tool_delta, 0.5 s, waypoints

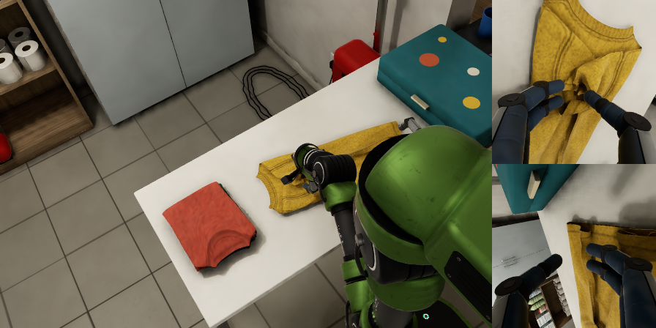R 306 1069 823, -25 58 78, 14 82 -56, 30, tips 0 -24 145, 12 24 147, -12 23 147. L 33 1073 715, -9 96 28, -50 -29 82, 25, tips 0 21 145, 12 -20 146, -12 -21 146. Base. Camera 1136, -9 81 58, 99 12 0

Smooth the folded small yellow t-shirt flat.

R500500500500500500501t500500501i500500500m500501501 L495513510534507501499t500500500i500500500m500500500 B500500500
